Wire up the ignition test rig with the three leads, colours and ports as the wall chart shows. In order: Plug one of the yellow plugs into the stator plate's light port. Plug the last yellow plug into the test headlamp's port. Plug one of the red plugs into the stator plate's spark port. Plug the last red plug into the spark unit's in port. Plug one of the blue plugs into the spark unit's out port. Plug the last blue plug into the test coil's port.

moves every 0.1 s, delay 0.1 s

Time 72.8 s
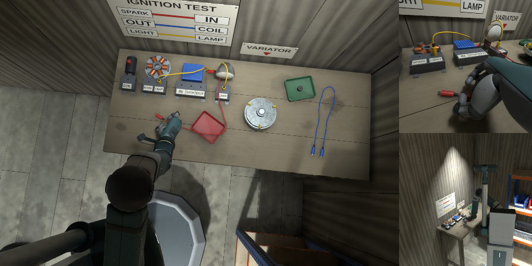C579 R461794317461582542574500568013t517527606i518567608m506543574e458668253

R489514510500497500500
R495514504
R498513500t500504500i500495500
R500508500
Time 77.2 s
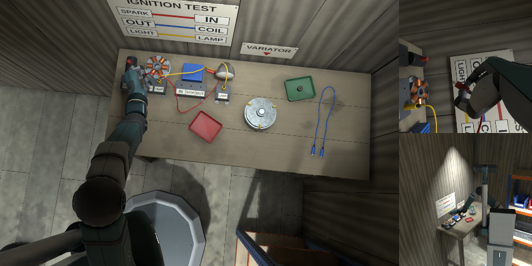C579 R450757352542567561445466576000t521535605i519556608m506545563e446658247

R495527514506491476500t500516491i503485491
R496536513506492478500
R497543508504495486500i504485490
R499544502t499512493i502488492m500500499
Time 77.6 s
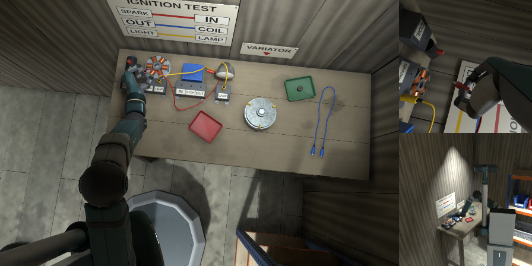C579 R448767359553544572426483565000t521535605i519556608m506545563e444671256

R499534499t499511495i502489494
R499521499
R499509499500500500500i501489493
Rt500511494m500500501
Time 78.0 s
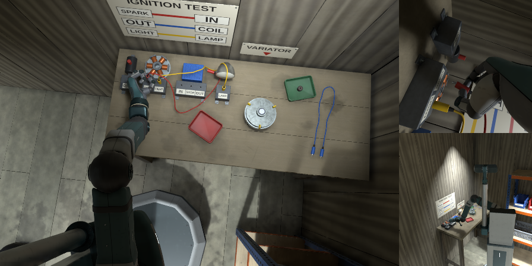C579 R448782359554540574425485564001t520535606i519556608m506545562e444683262

R500500500
hold
hold
R500501499498499497500
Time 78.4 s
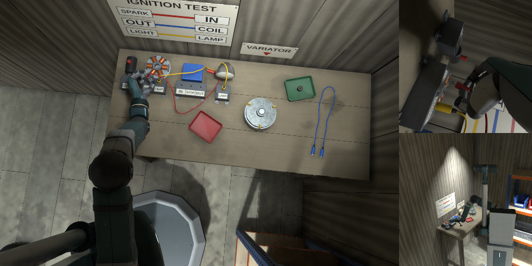C579 R448782359554540574424485564001t520535606i519556608m506545563e444684262

R499502498496498494500
R498502498495498493500
R499502499494498493500
R499502499495498494500
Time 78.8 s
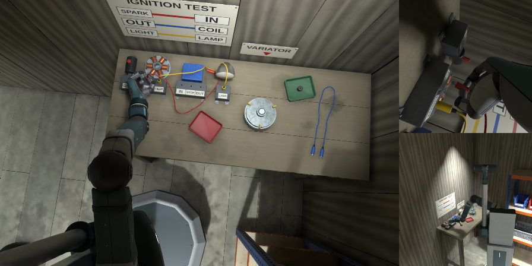C579 R448783359555540573422493563001t520535606i519556608m506545563e443683262

R499502499495498494500
R499503499497498496500
R500503500
R500504500
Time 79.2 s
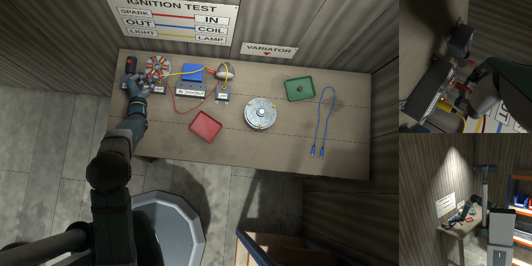C579 R447784358556540572420504560001t520535606i519556608m506545563e443682261

R500504500
R500504500
R500504499t499511495i502488493
Rt499512494i502487492
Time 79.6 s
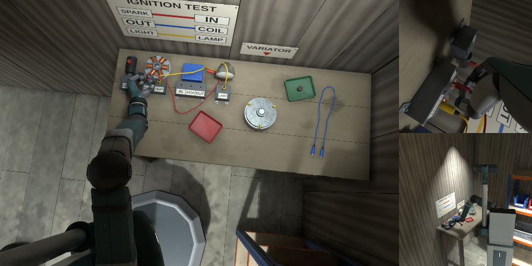C579 R447786359556540572420504560001t520535606i519556608m506545563e443683262

R500503499t500515492i503485490
Rt501517490i502482487
Rt501520488i503480485
Rt502522486i505479484
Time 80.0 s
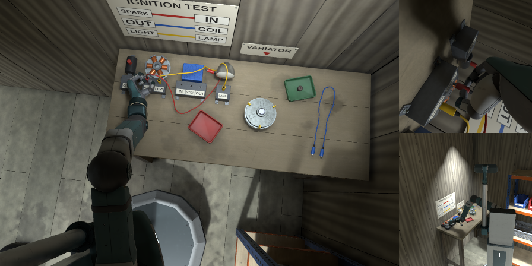C579 R447786359556540572420504560000t519535606i519556608m506545563e443683262

R500502499t503524484i506477482
R500504499
R501505498
R501507498
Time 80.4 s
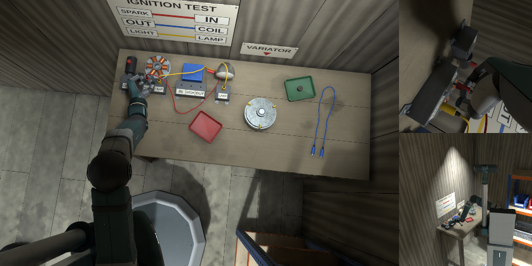C579 R447786359556540572420504560000t519536605i519556607m506545563e443683262

R501510498
R501511498499500500500
R501512498
R501514498
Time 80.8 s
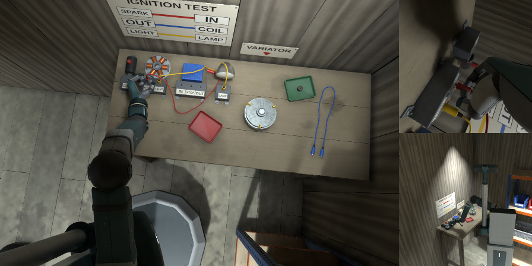C579 R447787358556540572420503560000t518536605i519556607m506545563e443685263

R501514498
R501511498
hold
hold
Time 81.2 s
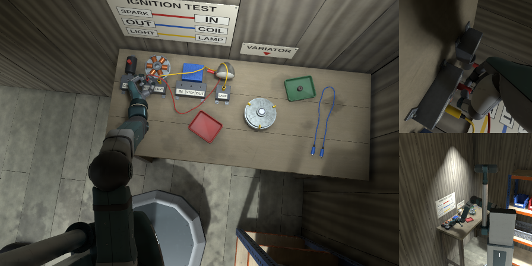C579 R447789358556540572420503560000t516536605i519556607m506545563e443686263

R501505498
R501500498t504518489i504482488
R501500498t501507497i502493497
R501500499t499499500i500501500
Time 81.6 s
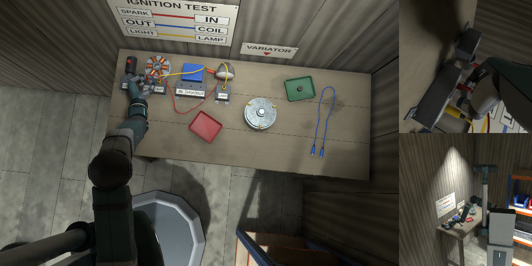C579 R447789358556541572420504560000t517536605i519556608m506545563e443685263

Rt499497500i499502500
Rt499495500i499503499
Rt500491500i499508499m500499505
Rt500493501i499509499m500499506
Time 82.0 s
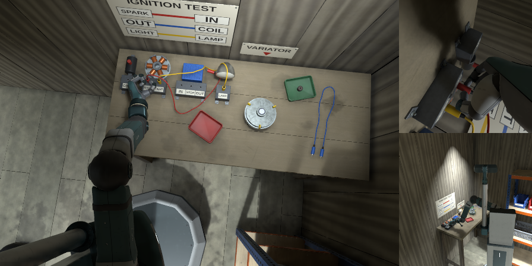C579 R447789358556541572420504560006t516531605i518560608m506545563e443685263

Rt501498501i499505500m500500506
Ri500501500m500500506
Rm500499505
R500499499i500499500
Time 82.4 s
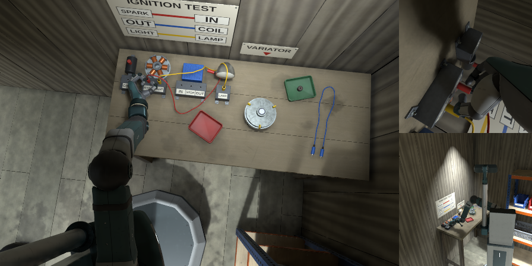C579 R447789358556540572420504560013t517527607i517567607m506544571e443685263

R499498497m500500502
R496497494500499500500
R491495489500498500500
R487492483500498500500
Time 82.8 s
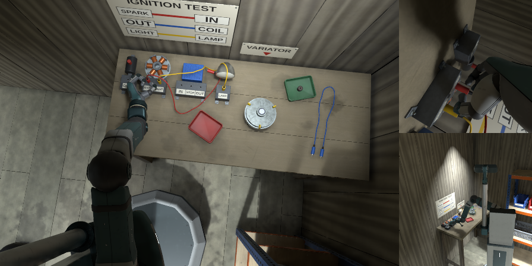C579 R446788356556540572420504560012t517528607i517566608m506544574e443684262

R486483478500498500500
R485473475499498501500
R488462470497499504500
R494456466494502508500
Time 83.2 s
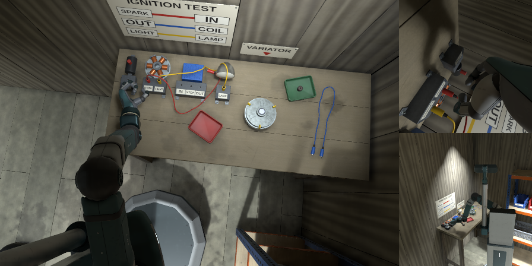C579 R440779347553542574418504557012t517528607i517566608m506544574e440674258

R507457466491507512500
R519462469488512516500
R530472476487516517500
R537483483487518517500
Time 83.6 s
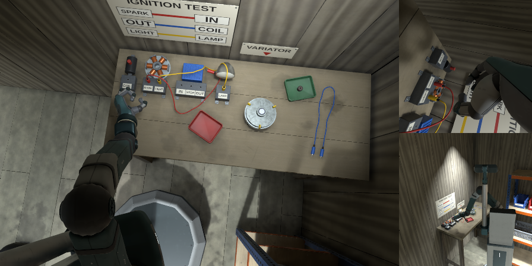C579 R443763333551561561425497566012t517528607i517566608m506544574e442654242

R541494490488520517500
R543501493488521517500
R544509496489521516500
R545517497490521515500
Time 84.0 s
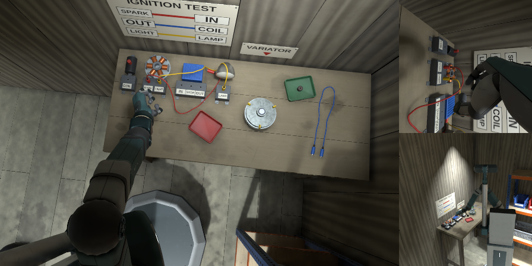C579 R460762327547582534448494585012t517528607i517566608m506544574e448647235

R544529499491521514500
R542538501493520513500
R535547501494516510500
R526552500496512507500
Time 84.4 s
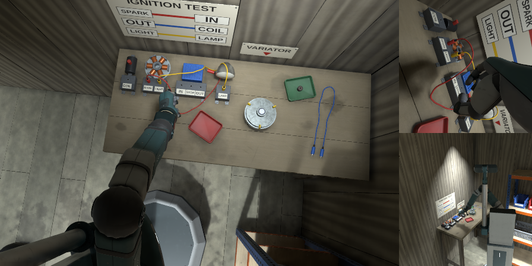C579 R477776326535593510477498597012t517528607i517566608m506544574e457653241

R515545500498507504500
R507534500
R502518499
hold
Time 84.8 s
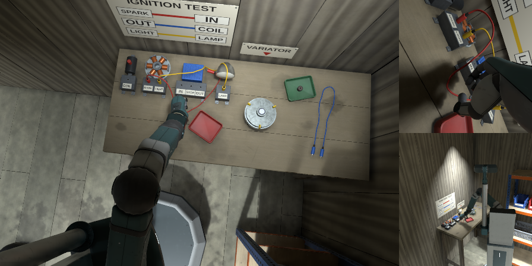C579 R482793326531595504485500599012t517528607i517566608m506544574e462666251

R500500499500500500500
hold
R500501500
R500510500500502502500
R499519500500504504500
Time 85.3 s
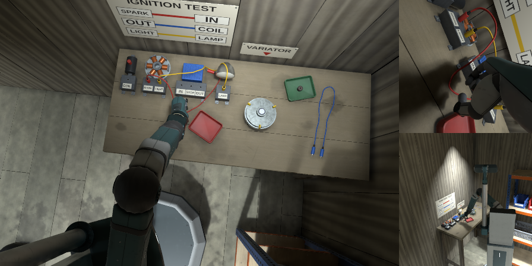C579 R482794326531595504485500599012t517528607i517566608m506544574e463667252

R500520500
R500516500500501501500t500505500i500495500
R500509499
Ri500495500
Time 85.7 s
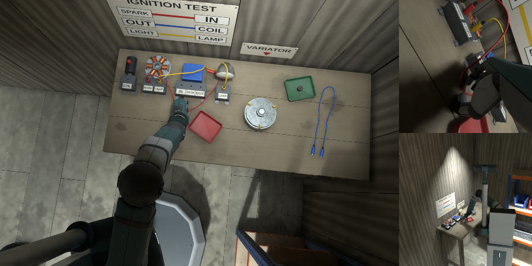C579 R482802326528596503489500599011t517529607i517565608m506544574e464673255

Ri500496501
Ri500496501
Rt500502500i500496501
Rt500503500i500495501
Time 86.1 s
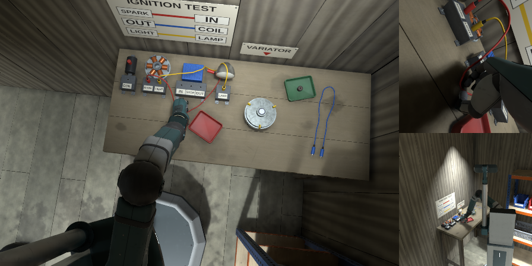C579 R482802326528596503489500599004t517533607i518560607m507544574e464673255

Rt500503500
Rt500503500i500495500
Rt500503500i500495500
Rt500503500
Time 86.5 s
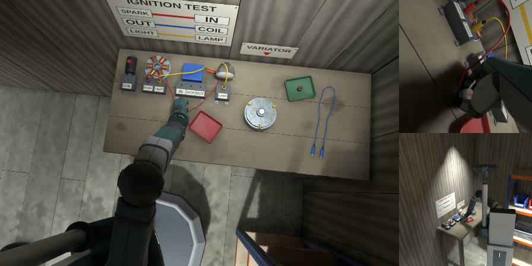C579 R482802326528596503489500599000t517536607i519555608m507544574e464673255

Rt500503500i500496500
Rt500504500i500496500
Rt501505499i501496499
Rt500501499i500499500
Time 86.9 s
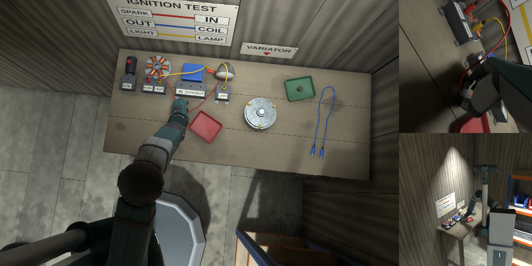C579 R482801326528596503489500599000t517538607i519552608m507544574e464673255

Rt501503498i501497498m500500499
Rt501506497i501495497m500500497
Rt501507496i501493496
Rm500500497
R500499499m500500497
R500495499m500500497
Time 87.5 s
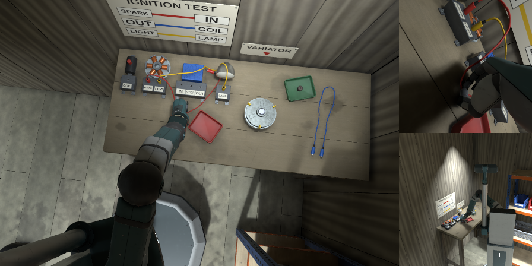C579 R482801326528596503489500599000t517539607i519552608m507544571e464673255

R500490499m500500497
R501487499t501505497i501495497m500500497
R501491500t501504498i501497498m500500497
R500496500
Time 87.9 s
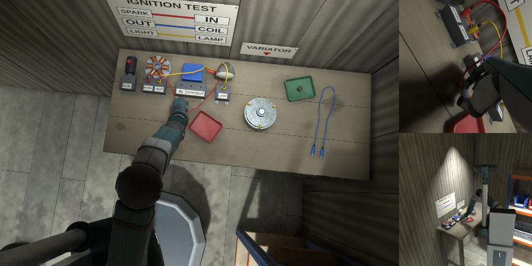C579 R482798326528596503489500599000t517538607i519552608m507544567e463670253

hold
Rm500500501
R500498500500501501500
R495488500500504504500
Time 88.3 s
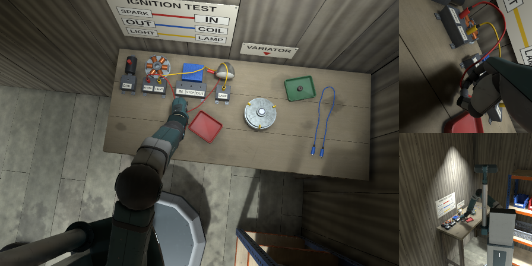C579 R482797326528596503489500599000t518538607i520552608m507544566e463670253

R490475500501508507500
R485465499501511511500
R482460499500513513500
R480459499499515515500
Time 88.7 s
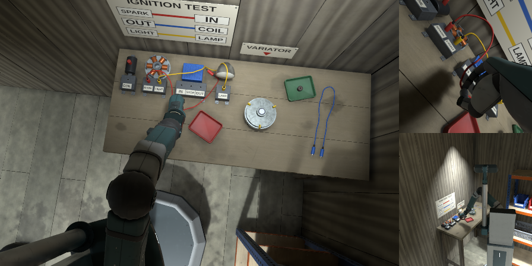C579 R477786326516599501502499600000t518538607i520552608m507544566e461663249

R480460498497517516500
R481465497494519517500
R482472497491521517500
R483480496488522516500
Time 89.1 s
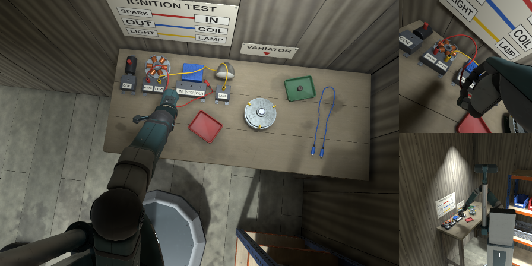C579 R468770324492599494528508596000t518538607i520552608m507544566e457652240

R484484495486522515500
R484486494486523514500
R484486494485523512500i500496498
R484486494485523510500
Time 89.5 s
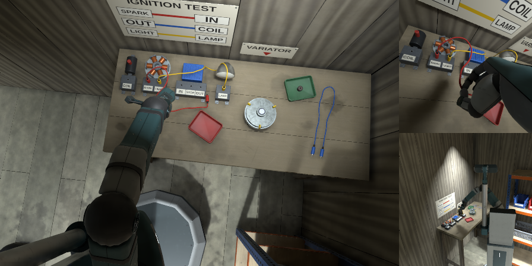C579 R460763322467593482553534578000t518538607i520552608m507544566e454650238

R484487494485524509500
R483487493484524507500
R483486493483524505500i501497498
R483485493483524503500i501496498
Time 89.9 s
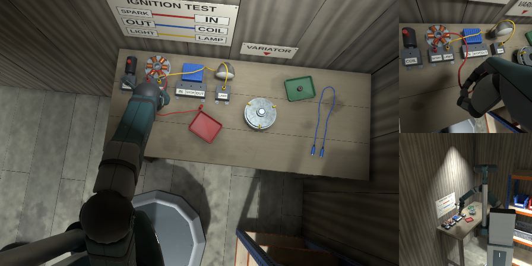C579 R452757319449583477570556546000t517538607i519552608m507544566e452651239

R483485493483524501500t501505497m500500499
R482485493483524499500t501506497i501495497m500500498
R482486493483523497500
R485488494486519497500t501507496i501494496m500501498
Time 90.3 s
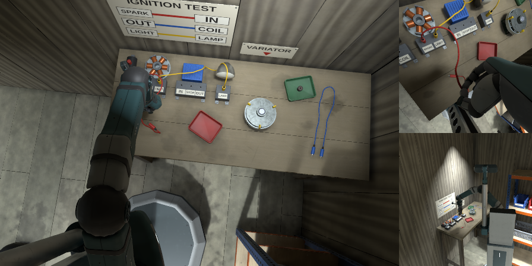C579 R444750316440577478578562504000t518538607i520552608m507544565e449653242

R490492495490513497500
R495496497494507498500t500506497i500494497m500501498
R499498499t500504498i500496498m500500499
Ri500497498m500499501
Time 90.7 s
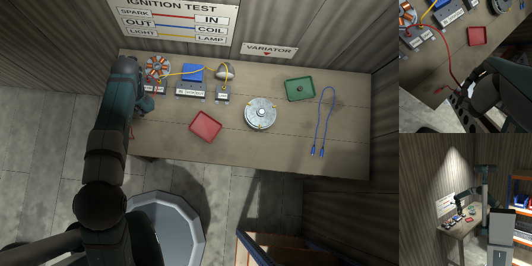C579 R440747314439576478579558483000t517538607i519552608m507545563e447656245

Rm500499503
hold
hold
Rm500500501
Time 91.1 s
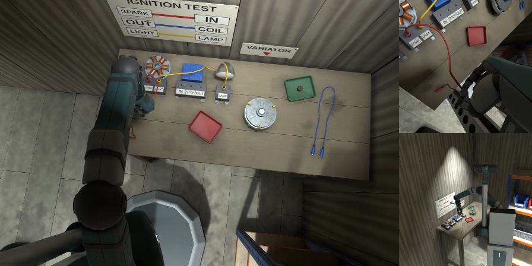C579 R440747314439576478579558483000t517538607i519552608m507544565e447656245

hold
hold
hold
Rm500500501
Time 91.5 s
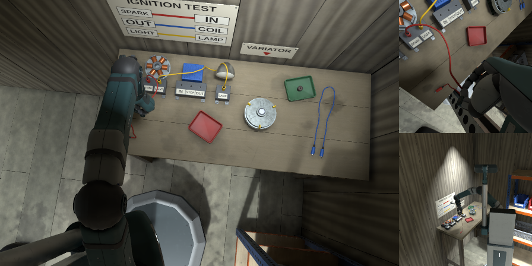C579 R440747314439576478579558483000t517538607i519552608m507544566e447656245

R499501500501499500500
R494507504506495501500
R488514508512491501500
R483521511516487502500
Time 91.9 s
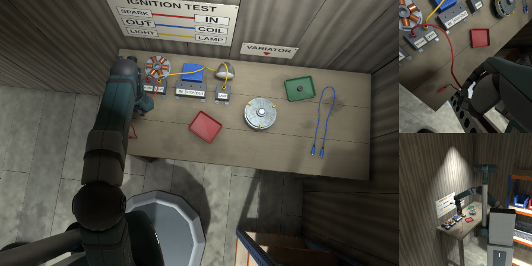C579 R439749316440577479580560490000t517538607i519552608m507544567e446655244

R481524513519484501500i501496498
R480525514520484501500t501505497m500500499
R480525514521484500500i501495497m500501498
R480527514521484500500t501506497i501494497m500500497
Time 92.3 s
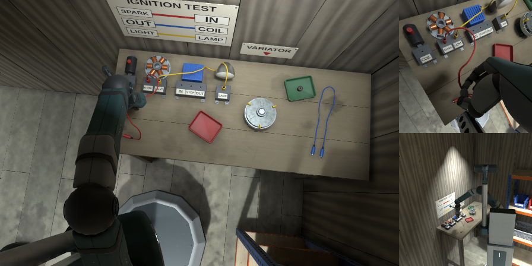C579 R431760322442580487577559524000t517538607i519552608m507544566e443654242

R482528514521484499500t501507496m500501498
R483529514522484498500i501494496m500500498
R485531514522485498500
R486532514522486497500
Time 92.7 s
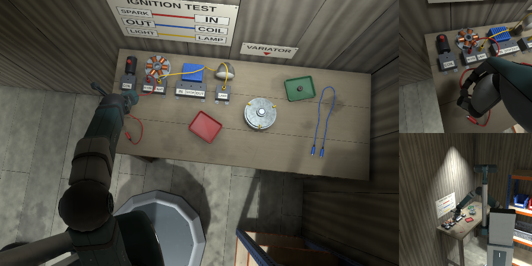C579 R423772328445584499568545558000t517538607i519551608m507545563e440655244

R487533514523486496500
R487533514523487495500
R488532513522488495500
R490527510518490496500
